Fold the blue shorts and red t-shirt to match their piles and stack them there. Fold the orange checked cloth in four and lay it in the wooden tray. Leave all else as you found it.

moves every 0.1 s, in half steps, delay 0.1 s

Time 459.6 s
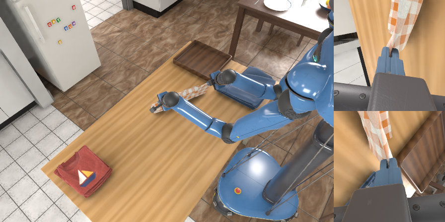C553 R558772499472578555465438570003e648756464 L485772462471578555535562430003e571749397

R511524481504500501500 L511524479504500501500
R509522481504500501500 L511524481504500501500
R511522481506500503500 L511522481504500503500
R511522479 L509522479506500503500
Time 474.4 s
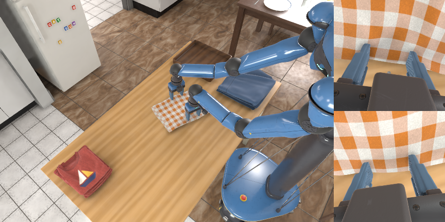C553 R509803500500600500414500449063e584723482 L533803459500600500589500546062e588744400

hold
hold
R502500498
hold
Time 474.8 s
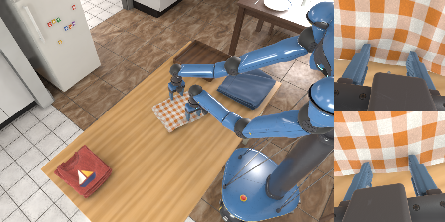C553 R509804500500600500414500450063e583722483 L533803459500600500589500546063e588744401

R500502500 L500500500
R500506500 L500504500
R500508500 L500504500
R500510500 L500502500
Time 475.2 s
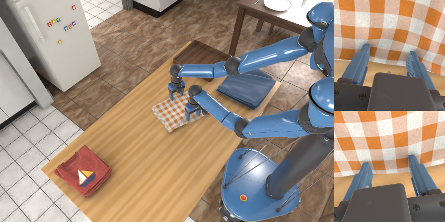C553 R509805500500600500414500450063e583722483 L533804459500600500589500546063e588744401

R502510500 L500502500
R502512500 L500504500
R502512500500500500497 L500506500500500498497
hold
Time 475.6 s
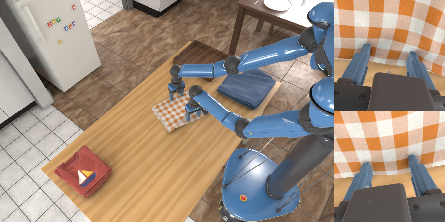C553 R509805500500600500414500450063e582720483 L533804459500600500589500546063e588744401

L498504502
R502510500 L498506502
hold
L500506500
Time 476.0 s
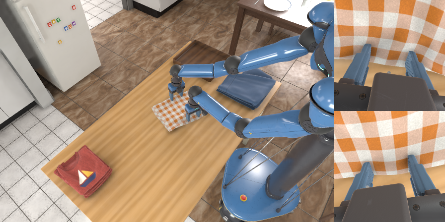C553 R509805500500600500414500450060e582721483 L533805459501600500589499546060e587744401

R502512500500500500495 L500506500500500500495
L500508500
hold
hold
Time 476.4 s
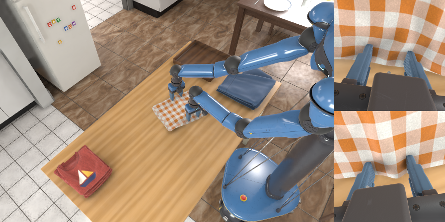C553 R509805500500600500414500450056e582721483 L533805459500600500589500546055e588744401

R502512500500500498495 L500510500500500498496
hold
hold
hold
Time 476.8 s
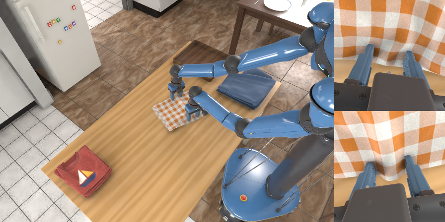C553 R509805500500600500414500450051e582720483 L533805459500600501589500546051e588744401

R502512500500500500496 L500510500498500498495
hold
hold
hold
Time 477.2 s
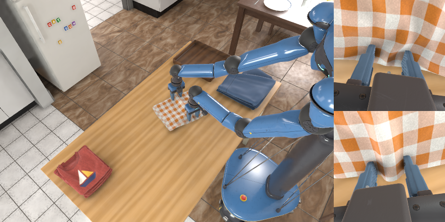C553 R509805500500600500414500450047e582720483 L533805459500600500589500546047e587744401

R502512500500500498495 L500508500500500498495
hold
L500510500
hold
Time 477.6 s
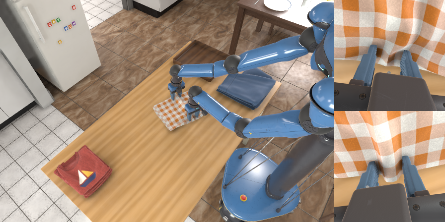C553 R509805500500600500414500449042e581719483 L533805459500600500589500546042e587744401

R502512500500500500496 L500510500500502500496
hold
hold
hold
R504514501500500500495 L502510500498500498495
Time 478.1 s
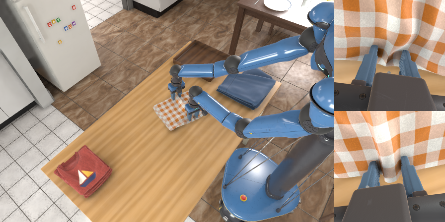C553 R509805500500600500414500449039e582720483 L533805459500600501589500546039e588744401

hold
L500510500500500498500
R502512500
R502512500500502498496 L500512498500500498495
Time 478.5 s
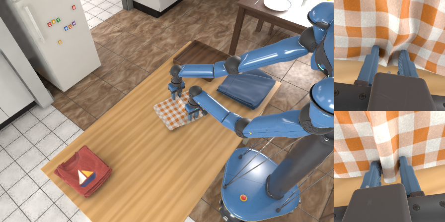C553 R509805500499600500414500449034e582721483 L533805459500600500589500546034e587744401

hold
L502510500
hold
R502514500500500500495 L502512500498500498495
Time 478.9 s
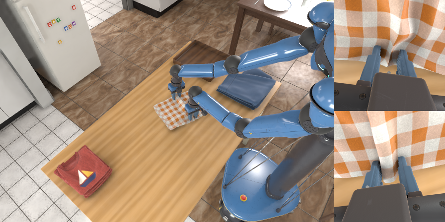C553 R509805500500600500413500450030e582720483 L533805459500600501589500546030e587744401

hold
R504512501
hold
R502512500500500498496 L502510498500500498495
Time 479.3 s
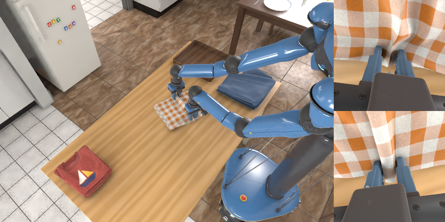C553 R509805500499600500413500450025e582721483 L533805459500600500589500546026e587744401

hold
R502514500 L502512498
hold
R504512501500500500495 L502512498500500498495
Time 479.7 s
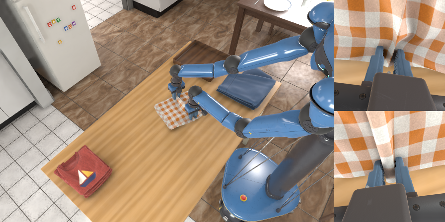C553 R509805500500600500413500450022e582720483 L533805459500600501589500546021e587744401

hold
hold
hold
R502512500500500498495 L502512500498500498495
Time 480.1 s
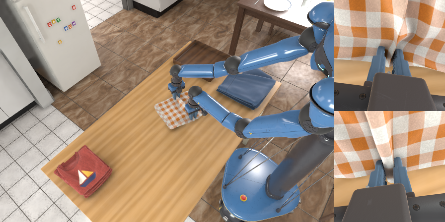C553 R509805500499600500413500450017e582721483 L533805459500600501589500546017e587744401

hold
L502510500
hold
R502512500500500500494 L502512498500500498496
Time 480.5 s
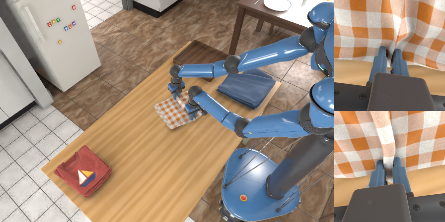C553 R509805500500600501413500450015e582720483 L533805459500600500589500546013e587744401

hold
L502510498
hold
R504512501500500500490 L502512500498500500497
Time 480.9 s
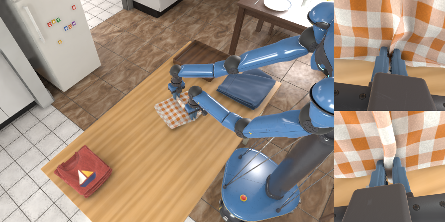C553 R509805500500600500413500450015e582720483 L533805459500600501589499546009e587744401

hold
R504512501500500498493 L502510498500500498500
hold
R502514500500500498493
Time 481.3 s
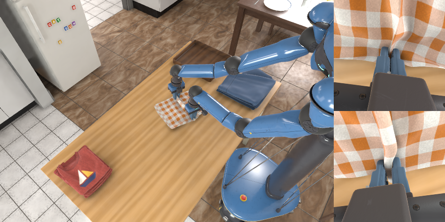C553 R509805500499600501413500450014e582721483 L533805459500600501589500546006e588744401

hold
R504512501
hold
hold
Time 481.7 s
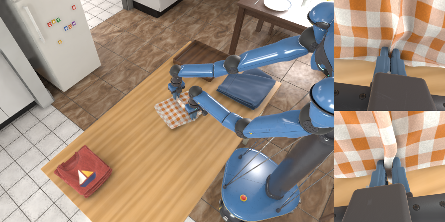C553 R509805500500600501413500450014e582720483 L533805459500600501589500546006e588744401

L502512498
hold
hold
L500510498
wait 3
R504510501
hold
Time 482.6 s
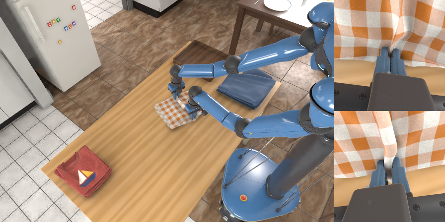C553 R509805500500600501413500450014e582720483 L533805459500600501589500546006e587744401

R502512500
hold
hold
hold
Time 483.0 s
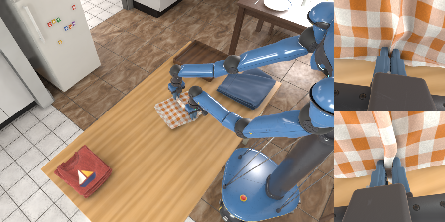C553 R509805500500600501413500450014e582720483 L533805459500600501589500546006e587744401

R504512501
hold
hold
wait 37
R504504501498498500500 L502504498498498500500
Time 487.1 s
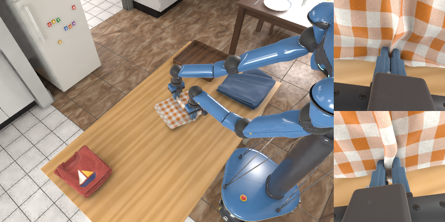C553 R509805500500600501413500450014e582720483 L533805459500600501589500546006e587744401

R504496503498498502500 L502496498496494501500
R504484503497500504500 L500484498495492503490
R504474503495500505500 L500472498497494506500
R506468503495500505500 L505466497495496507500
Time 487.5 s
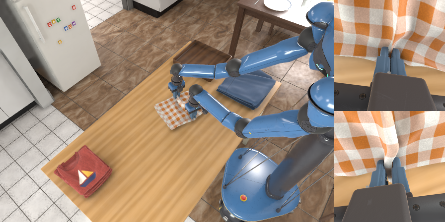C553 R509803500498600498414497449013e586725482 L533803459498600498587502549006e588745401

R506468501497500506500 L504466499495498507500
R506470501497500506500 L502470500495500505500
R506472503495502505500 L502472500495500505500
R505470505495504505500 L502470500497502508500
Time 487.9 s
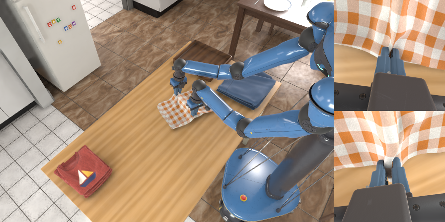C553 R510796501493600496414492450013e591731483 L534796459493600495586508550005e590745401

R507470505497504508500 L502470500497502508500
R512470504497504508500 L504470501495504505500
R510470503495504505500 L506470501495506505500
R508478503497504506500 L504476501497504506500
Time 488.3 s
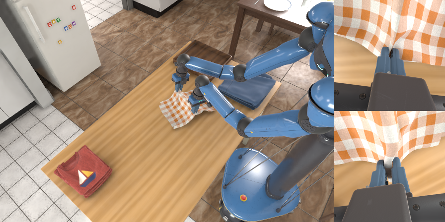C553 R512789502487599493413485453013e596736483 L534789459488599492587514547005e591745402

R506484503497502504500 L502484500497504504500
hold
R500498500 L500498500
hold
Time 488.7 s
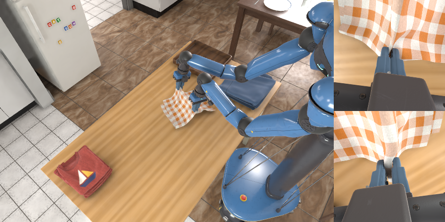C553 R513786502485599492413483454013e598737484 L535786459485599491588517545005e592745403

hold
hold
hold
hold
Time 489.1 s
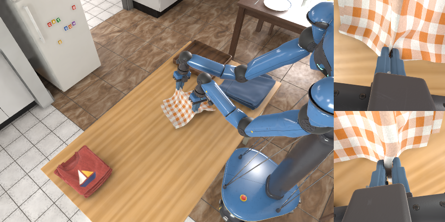C553 R513786502485599492413483454013e598737484 L535786459485599491588517545005e592745403

R502502500
hold
hold
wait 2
R500504498
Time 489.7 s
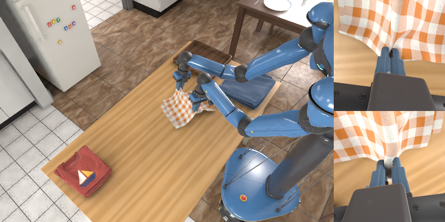C553 R513786502485599492413483454013e598737484 L535786459485599491588517545005e592745403

R501510496
R503514496
R502512498
R500512498
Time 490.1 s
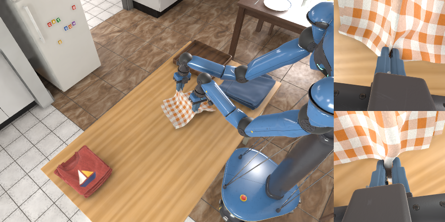C553 R513789502485599492413483454013e598738483 L535786459485599491588517545005e592745403

R501512496500502500510
hold
R502502500500500500516
hold
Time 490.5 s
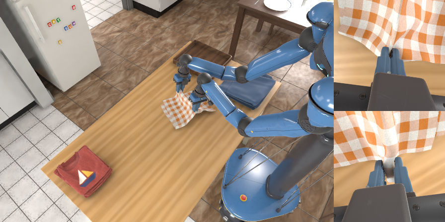C553 R513791501485599492412483455026e599738483 L535786459485599491588517545005e592745403

R500500500500500500514
hold
hold
hold
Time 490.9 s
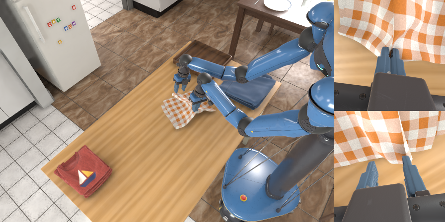C553 R513791501485599492412483455043e599738483 L535786459485599491588517545005e592745403

R500498500500500500515
hold
hold
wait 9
R502496500 L500502500500500500510
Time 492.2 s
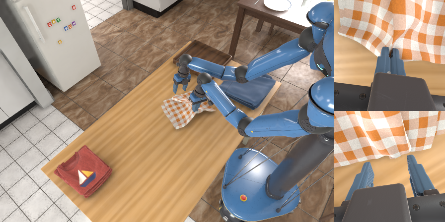C553 R513791501485599492412483455058e598738483 L535786459485599491588517545005e592745403

R502494500 L500504500500500500525
R502494500
R502494500 L502504498500500500539
R502494500
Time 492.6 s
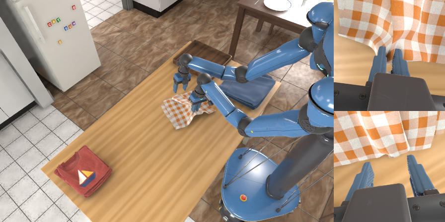C553 R514790501485599492412483455058e599738483 L535787459485599491588517545021e592745403

R502494502 L500504500
hold
R502496500502500500497 L500498500
R511494506 L500488500
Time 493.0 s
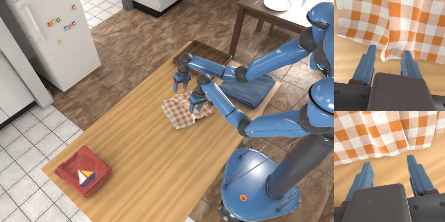C553 R514789502485599492412483455058e599738483 L535787459485599491588517545044e592745402

R522492513 L498480498
R534492519502500498500 L492474497
R544492518505500495489 L488472498502500500500
R551496511505498493500 L478482497506502503500
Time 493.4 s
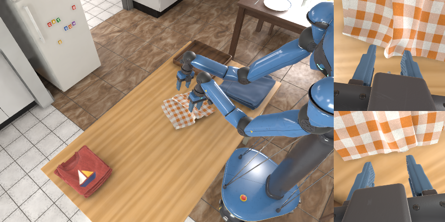C553 R520787505486599494412485455048e602741483 L533783459485599492588517545044e591745403

R552502503505496493493 L469496493510504503493
R555508496505494491500 L456504494518504505500
R558512490506492489493 L446506496525506506487
R557514486506492489500 L439506499527508506500
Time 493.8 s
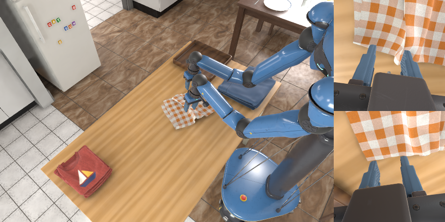C553 R532788505492600497413492451031e609746482 L525782458482598503588515544038e589745401

R553514483503492490494 L439508503527508506493
R543516482503492492500 L446510510523506505500
R535516483503494494494 L453510520520506503494
R527514482500496498500 L460512529514506498500
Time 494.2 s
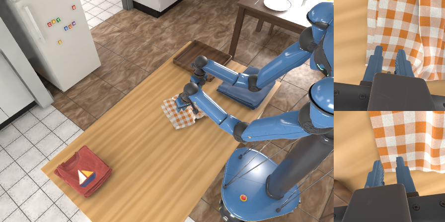C553 R543791501499600501416499446019e617751478 L512784459480595522590510542018e585745396

R521512483498496500494 L463516533511506495494
R517514482 L462524539508506497500
R515514480500498500497 L464528541508506497497
R513516482500496500500 L468530538508506497500
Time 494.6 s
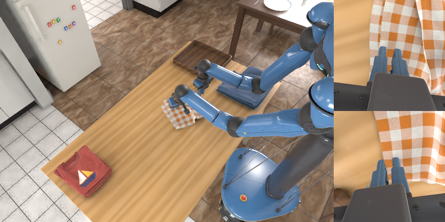C553 R547794497499600500417499444008e622753476 L504789467484594531592504538008e577739399

R510518485 L473534533507506497500
R505522491 L480538525504504499500
R503526494 L486538516
R502528498 L493536507
